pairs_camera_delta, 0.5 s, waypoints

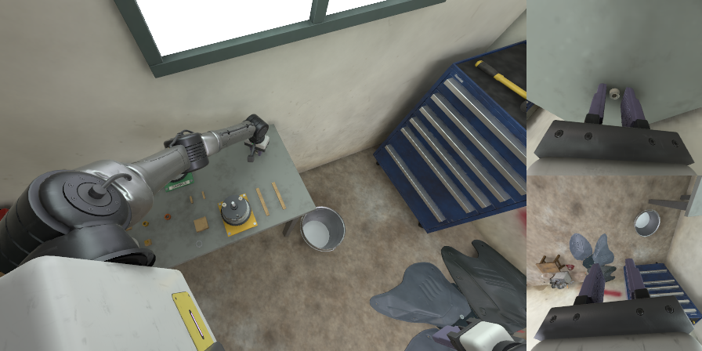R 328 296 381, 0 42 91, -44 -82 37, 35. L -28 -116 1020, -1 42 91, -92 -36 16, 26. Base. Head 54 65. Camera 899, 0 -42 -91

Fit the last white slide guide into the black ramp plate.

R: position x=+0 y=+0 z=+0 | L: position x=-1 y=+3 z=+7 rotation rx=+0.2 ry=+0.0 rz=+0.0 grip=-14 | base forward=+0 left=+0 turn_left=+0.0
